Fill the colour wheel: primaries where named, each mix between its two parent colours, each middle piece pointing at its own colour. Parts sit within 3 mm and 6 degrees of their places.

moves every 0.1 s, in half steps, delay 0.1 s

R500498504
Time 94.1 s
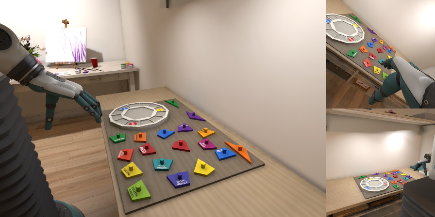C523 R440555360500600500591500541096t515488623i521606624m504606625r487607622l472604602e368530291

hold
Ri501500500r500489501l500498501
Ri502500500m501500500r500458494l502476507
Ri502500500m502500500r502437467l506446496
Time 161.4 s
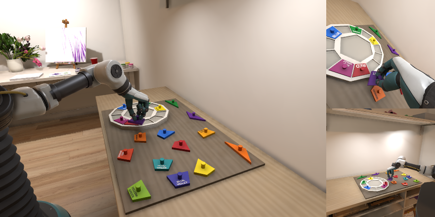C523 R467582425496600498582504557005t514537624i524556626m506557625r490540564l479539558e394545354

R399500602493572503500
R399500602493572503500
R408498589492562501500
R426498572492550501500
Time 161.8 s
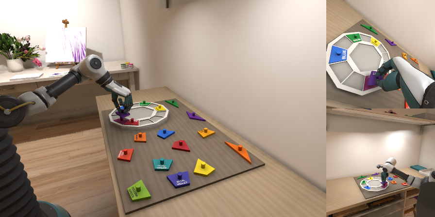C523 R448582444494600497599506515005t514537624i524556626m506557625r490540564l479539558e373555386

R450502548494534501500
R471510526497520500500
R486516509
R494516501
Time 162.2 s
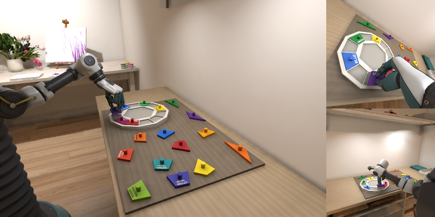C523 R442584450493600496600507498005t514537624i524556626m506557625r490540564l479539558e366554397

R497514500
R498510499500500500500
R497506500
R498504499
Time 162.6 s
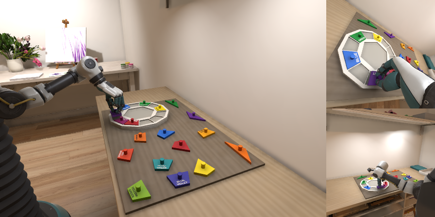C523 R442587450493600496600507498005t514537624i524556626m506557625r490540564l479539558e366554396

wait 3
R497496500
hold
hold
R496502499499504502500
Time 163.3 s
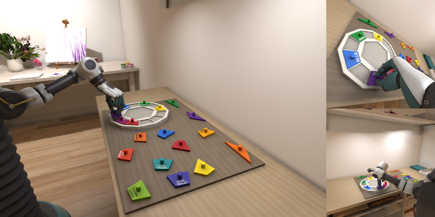C523 R442587450493600496600507498005t514537624i524556626m506557625r490540564l479539558e366554396

R494506501499506502500
R494508501499506502500
R497506500
R502504501
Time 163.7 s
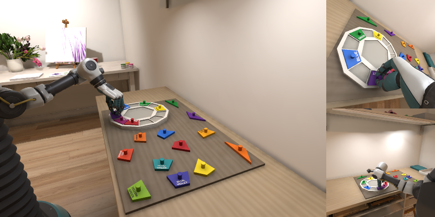C523 R441589450491600495600508495005t514537624i524556626m506557625r490540564l479539558e365554397

R506502502501500498500
R502502501505500489500
R494504498508500479500
R490504497507500480500
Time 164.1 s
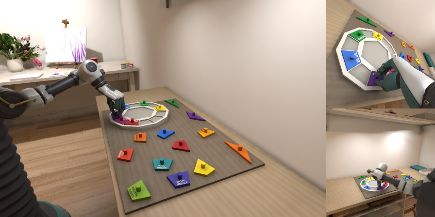C523 R442590451497600498600503495005t514536625i524555626m506557625r490540564l479539558e364555395

hold
hold
R498498499
hold
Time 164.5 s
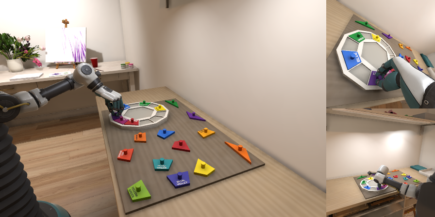C523 R442591450502600499600498495005t514536625i524555626m506557625r490540564l479539558e361556394

Rt501502500i499499500
R497494500t500499500i500500501m500499500
Rt500498500i500502500m500502500
R497492500t500496500i500504500m500505500
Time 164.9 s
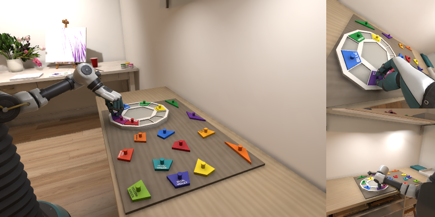C523 R441591450502600499600498495007t514535625i524556626m506557625r490540564l479539558e361556394

R498490499t500492500i501513500m500510500r500500501
R498484499i500509499m500508500l500500501
R498478499t501496500i499505499m500504500r500500502
R497470500l500500501
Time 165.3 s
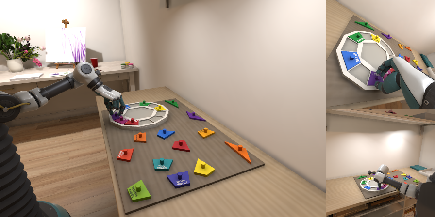C523 R442589450502600499600498495023t514528625i524566625m506566625r490540565l478539558e361556394

R501466496m500499500
R508468486l501500501
R526476457i500499500
R551486423500498500500
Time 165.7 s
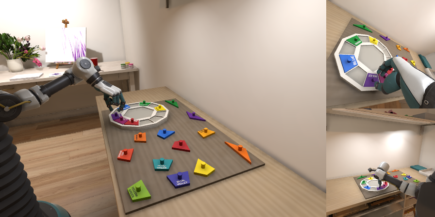C523 R443584448502600499600498495023t515528625i524566625m506565625r490540566l479539559e364556393

R571494391
R584496373502496501500
R587496366
R587494366500496500500
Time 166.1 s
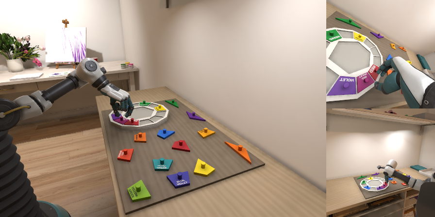C523 R459583425501600500600499497022t515528625i524565625m506565625r490540566l479539560e379555369

R586496367
R590496365500496500500
R590494365
R590494365500498500500
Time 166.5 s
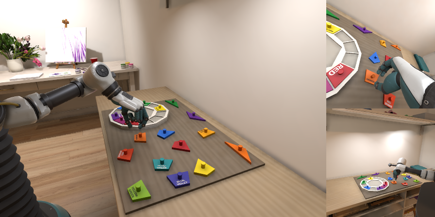C523 R475583401501600500600499500022t515528625i524565625m506565625r490540566l479539560e395539341

R590494365500498500500
R590494365500496500500
R590494365
R590494365500498500500
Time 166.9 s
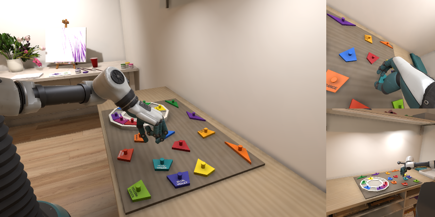C523 R493583375500600500600500502022t515528625i524565625m506565625r490540566l479539560e405517325

R582494377500498500500
R573494392
R552500422498498499500
R530508452498498499500
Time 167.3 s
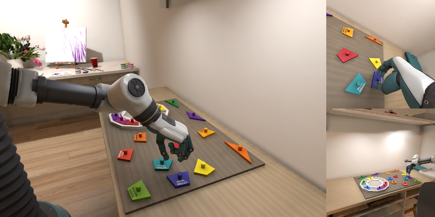C523 R507583354500600500600500503022t515528625i524565625m506565625r490540566l479539560e409512326

R511518478
R500524493
R497524500
R496514502
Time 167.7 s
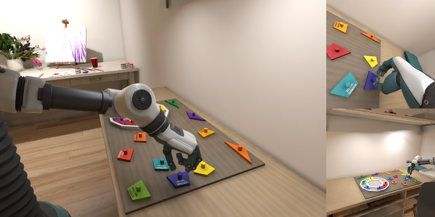C523 R509588351500600500600500504022t515528625i524565625m506565625r490540566l479539560e408517331

R495506504
hold
hold
hold
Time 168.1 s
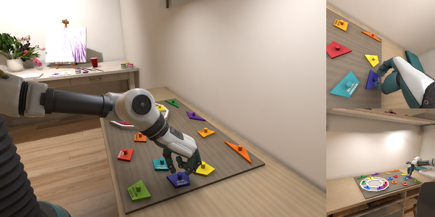C523 R509589352500600500600500504022t515528625i524565625m506565625r490540566l479539560e408519331

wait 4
R494494501
hold
hold
hold
R493508503
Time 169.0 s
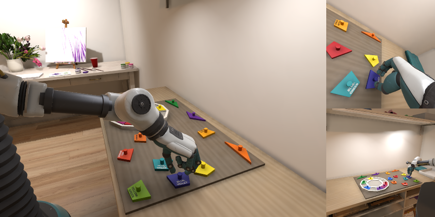C523 R509589352500600500600500504022t515528625i524565625m506565625r490540566l479539560e408519331

R492520504
R492526504
R496520502t500506500i500496500m500495500
R497510500
